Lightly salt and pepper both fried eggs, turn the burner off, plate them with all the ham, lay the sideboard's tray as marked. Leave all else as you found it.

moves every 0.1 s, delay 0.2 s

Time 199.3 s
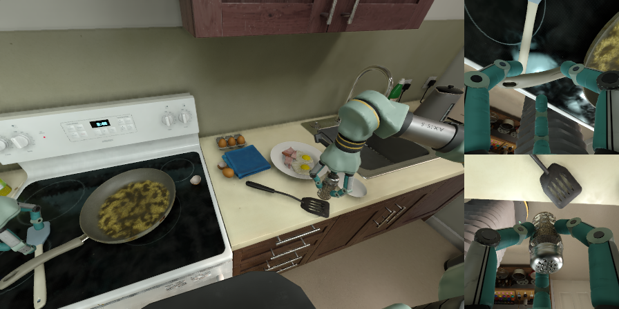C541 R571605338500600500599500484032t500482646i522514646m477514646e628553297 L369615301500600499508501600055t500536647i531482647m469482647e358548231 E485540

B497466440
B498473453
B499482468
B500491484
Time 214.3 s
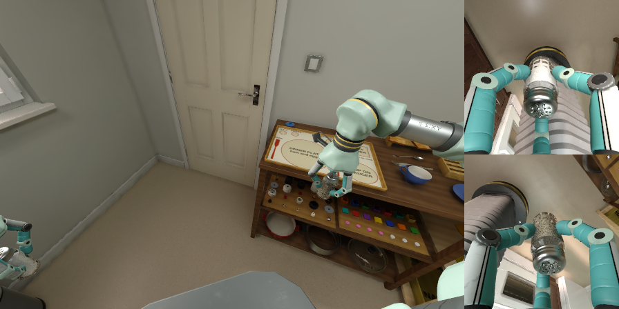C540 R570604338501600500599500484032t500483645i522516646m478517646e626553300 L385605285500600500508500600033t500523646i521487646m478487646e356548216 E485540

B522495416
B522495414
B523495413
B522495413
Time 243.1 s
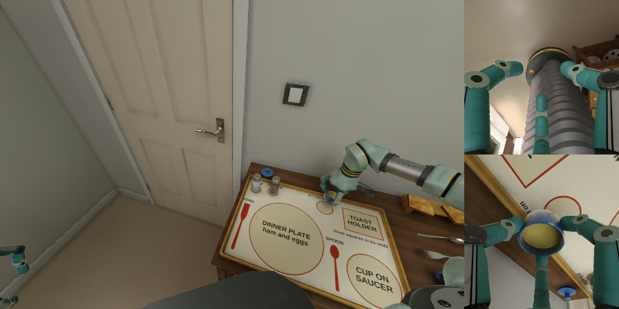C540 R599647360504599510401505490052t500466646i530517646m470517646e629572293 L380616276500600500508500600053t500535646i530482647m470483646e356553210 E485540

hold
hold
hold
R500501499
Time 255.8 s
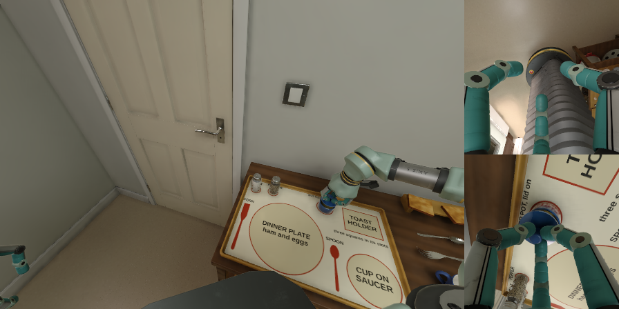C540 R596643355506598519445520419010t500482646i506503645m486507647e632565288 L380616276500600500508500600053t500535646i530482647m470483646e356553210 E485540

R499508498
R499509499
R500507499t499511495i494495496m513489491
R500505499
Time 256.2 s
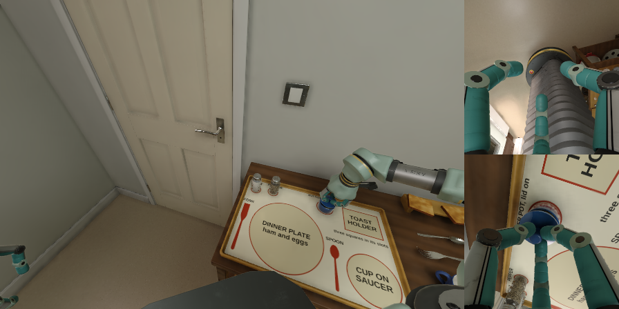C540 R595645354506598519445520419010t500482646i506503645m486507647e632566289 L380616276500600500508500600053t500535646i530482647m470483646e356553210 E485540

R500502499
hold
hold
hold
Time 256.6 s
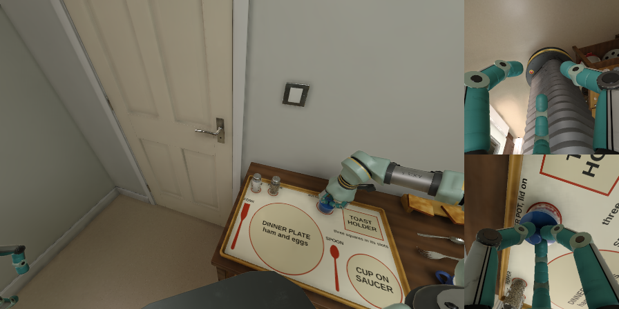C540 R595648354506598519445520419010t500482646i506503645m487507646e632567289 L380616276500600500508500600053t500535646i530482647m470483646e356553210 E485540

hold
R500500498t500506497i497498498m506494496 L505499503501502499500t500496500i496503500m504502500
Rt500501500i499500500m500500501 L511500509503504498500
Rt500499500i501501500m499501500 L522501519505508495500t500496500
R500499499t500498500i502502500m498501500 L532502529508512493500t500497500i495503499m504502499
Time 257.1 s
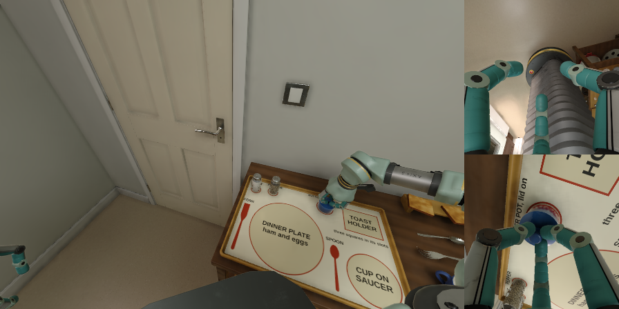C540 R595648354506598519445520419010t500482646i506503645m487507646e632567289 L380616276500600500508500600053t500535646i530482647m470483646e356553210 E485540

R500496500500499500500t500497500i504502500m497502500 L543503540510516490500t500499500i499500500m501500500
R498491500501497499500t500493500i511506501m493504500 L550504546512519488500t500496499i493503498m506504498
R495484502503491499500t500487500i517510501m488507500 L554505550513521487500t500500501i501499500m499500500
R490479504506484498500t500491500m491506500 L555504551514521487500t500501501m498499501
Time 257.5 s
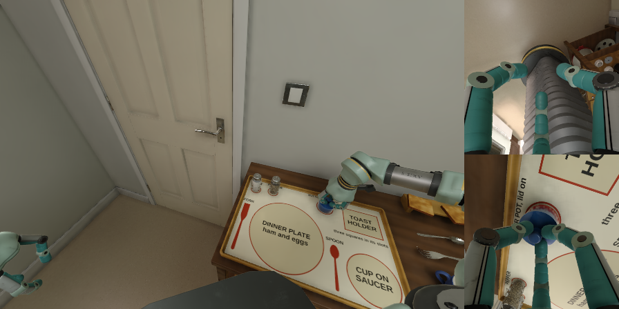C540 R595648354506598519445520419016t500479647i508504646m485508646e632567289 L390616285507599507520491598042t500530646i525486646m475485646e356553217 E485540

R483477506509474497500t500497499 L555504551514521487500e507508549
R477477509512466496500t500502500 L555504551514521487500e510509550
R474480511514459496500 L555505551514521487500
R472482512516456497500t500501500i501501500 L555505551514521486500
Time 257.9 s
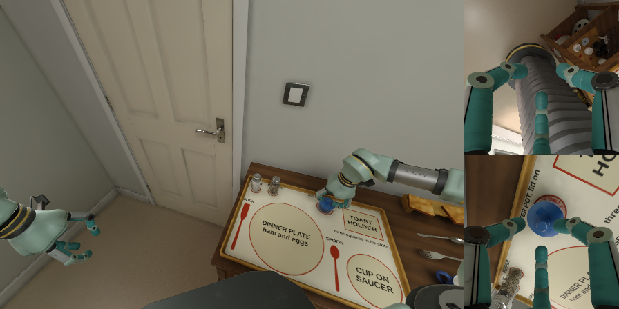C540 R592642356505597525459525412043t500468647i524513647m475514647e632565288 L408618303525595517540474588043t500530647i525485646m475485646e357555232 E485540

R472485512516455499500 L555505552514521486500
R472487512516455501500 L554506552514521487500
R472487513516455504500 L554505552514521487500
R473488513516455505500 L554505551514520487500
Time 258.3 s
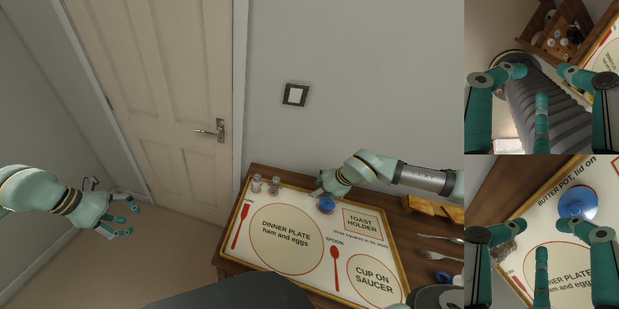C540 R583637360492591541505541409043t500470647i526515647m474515647e634564286 L427620320544587523554454570044t500530647i525485646m474485647e361560249 E485540

R475489513514458507500 L550505548513519488500
R478490512512462508500 L546504543512517489500
R479491512510465508500 L541504540511516490500
R479491511509467509500 L540503537511515490500
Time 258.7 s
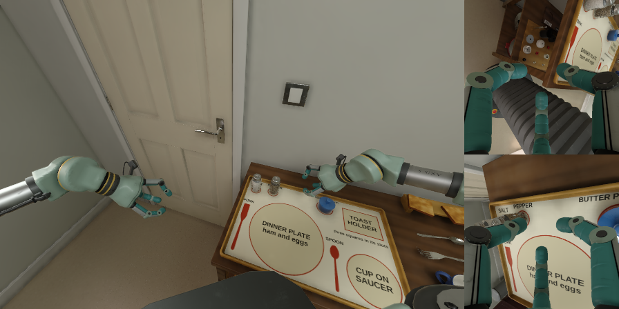C540 R574633364468583545541555427044t500470646i526515647m474515647e634563284 L444622336559577523560438551044t500530647i525485646m474485647e371569266 E485540

R479490511508467509500 L539504537510515490500
R478490511507466510500 L538503536510515491500
R476489512507463512500 L537503535510514491500
R475489513506462513500e466533541 L534503531509513492500
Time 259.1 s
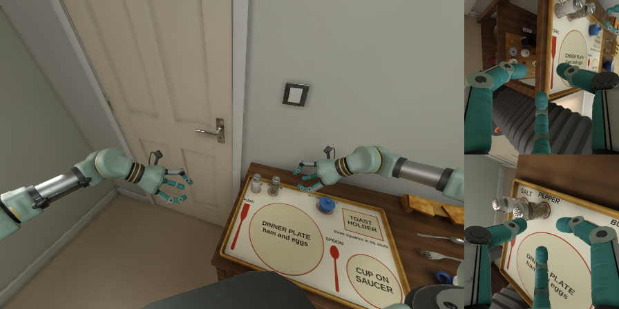C540 R566630369442574534561568458044t500470646i526515647m474515647e632566288 L460624351573565518560425529044t500530647i525485646m474485647e383577278 E485540

R475489513505462514500 L527502525507510493500
R477490511504466512500 L518500517505507495500
R482492507503474510500 L509499508
R487493504502482506500 L503498501502501499500
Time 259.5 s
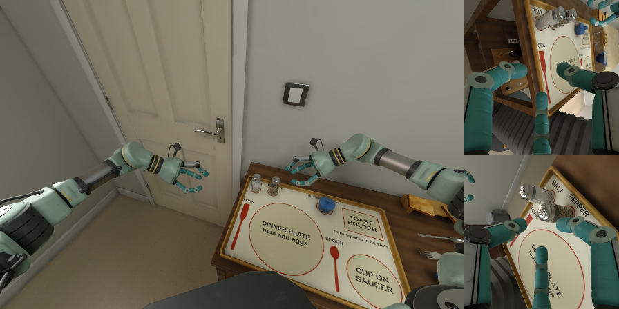C541 R558627373423562509562578489044t500470646i526515647m474515647e622575300 L472625362582556512555417512044t500530647i525485646m474485647e398583289 E485540

R493495500
R496496498501496501500
hold
R500499498 L500499498
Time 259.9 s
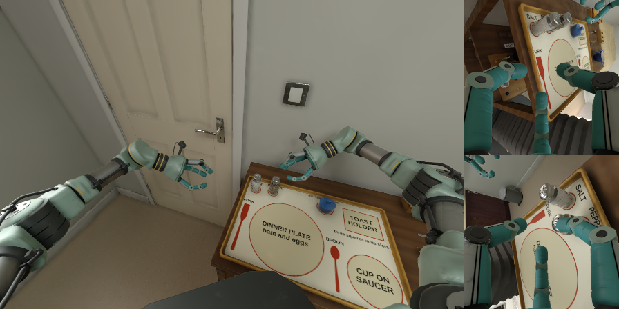C541 R553625374417555491555584506044t500470646i526515647m474515647e612579310 L474625364583554511554416508044t500530647i525485646m474485647e402583291 E485540

hold
hold
hold
R498498498
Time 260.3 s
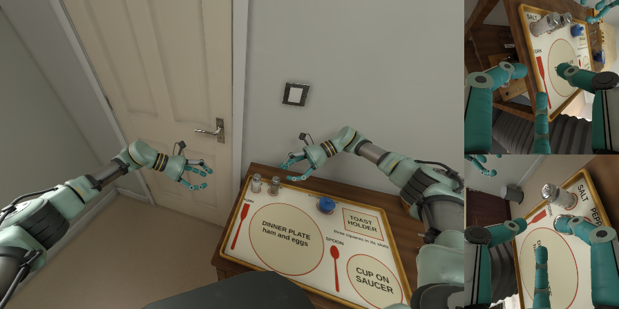C541 R553625374417555490554584506044t500470646i526515647m474515647e611579311 L474625365583554511554416508044t500530647i525485646m474485647e402583291 E485540

R498498497 L498498497
hold
L498498498
hold
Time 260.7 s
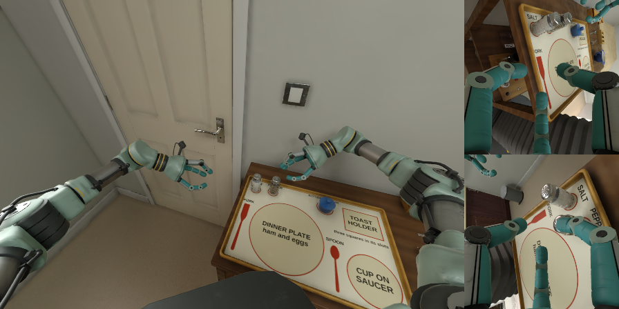C541 R552625374417555490554584506044t500470646i526515647m474515647e611579311 L474625365583554511554416508044t500530647i525485646m474485647e402584291 E485540

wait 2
B500500499
B497501494
B493503485
B488506474
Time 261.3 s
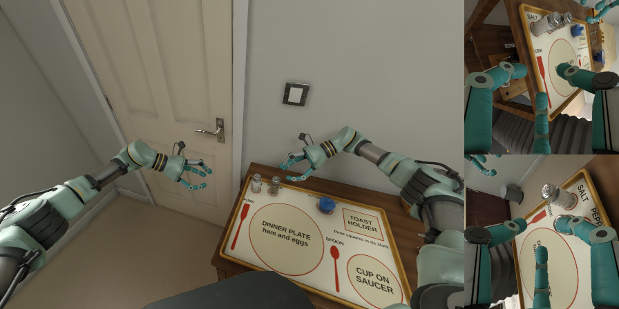C541 R552625374417555490554584506044t500470646i526515647m474515647e611579311 L474625365583554511554416508044t500530647i525485646m474485647e402583291 E485540

B483509464
B479511454
B475513446
B472515438
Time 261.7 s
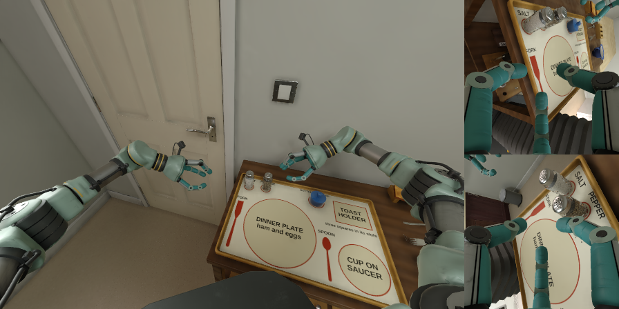C541 R552625373417555490554584506044t500470646i526515647m474515647e612579309 L474625364583554511554416508044t500530647i525485646m474485647e401583289 E485540

B469517431
B467518425
R498498498 B464519421
B462520417
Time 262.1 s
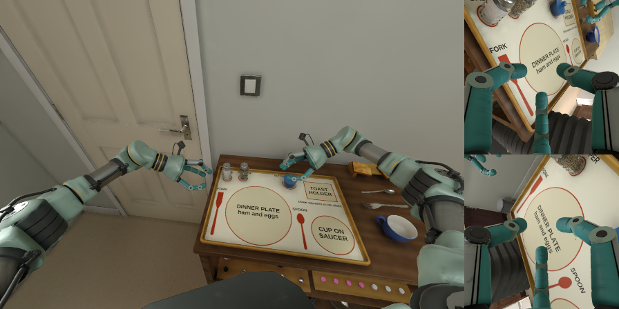C541 R552625374417555490554584506044t500470646i526515647m474515647e611579310 L474625364583554511554416508044t500530647i525485646m474485647e401583290 E485540

B462522414
L499498497 B462522413
B461522413
B462521415
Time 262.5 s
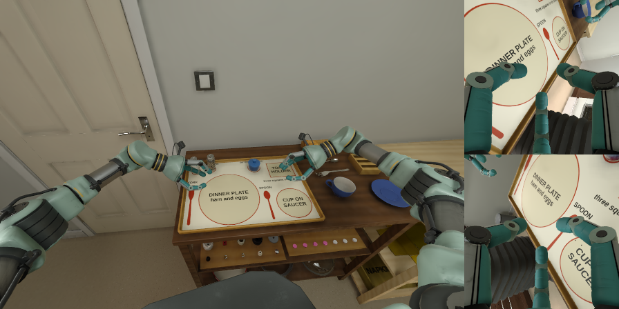C541 R552625374417555490554584506044t500470646i526515647m474515647e611579310 L474625364583554511554416508044t500530647i525485646m474485647e401583291 E485540

B463521417
B465519422
B467518426
B470516433
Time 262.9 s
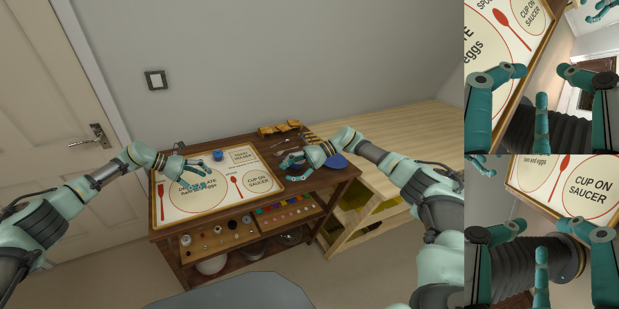C540 R552625374417555490554584506044t500470646i526515647m474515647e611579311 L474625365583554511554416508044t500530647i525485646m474485647e401584291 E485540

B473515440
B476512448
B480510456
B485508466
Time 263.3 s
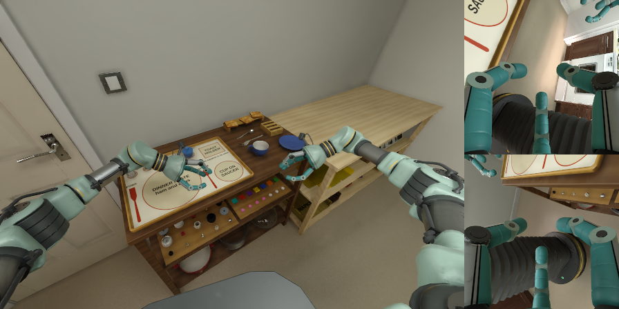C540 R552625375417555490554584506044t500470646i526515647m474515647e611579311 L474625365583554511554416508044t500530647i525485646m474485647e401584292 E485540

B489506477
B494503487
B497500493
B497498492
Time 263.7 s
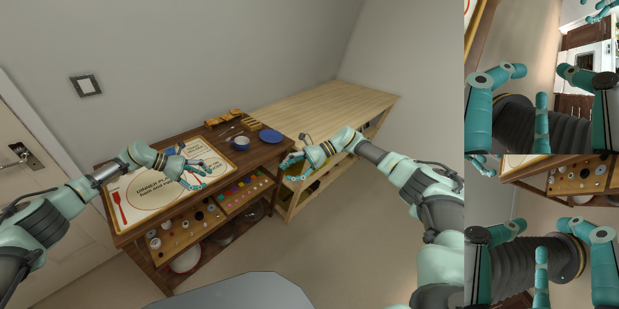C540 R552625375417555490554584506044t500470646i526515647m474515647e611579312 L474625365583554511554416508044t500530647i525485646m474485647e402584292 E485540

B493495484
B488492473
B484490462
B479488453
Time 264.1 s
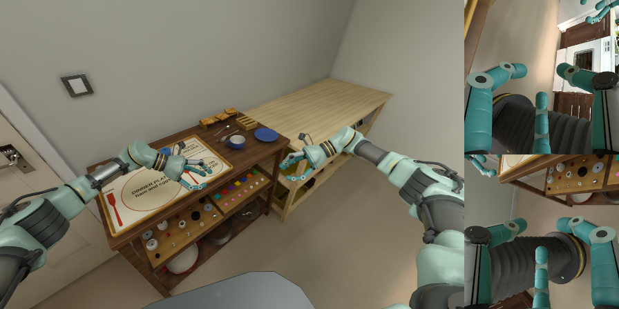C541 R553625374417555490555584506044t500470646i526515647m474515647e612579310 L474625364583554511554416508044t500530647i525485646m474485647e403583290 E485540

B475486445
B472483437
B470482430
B467481425
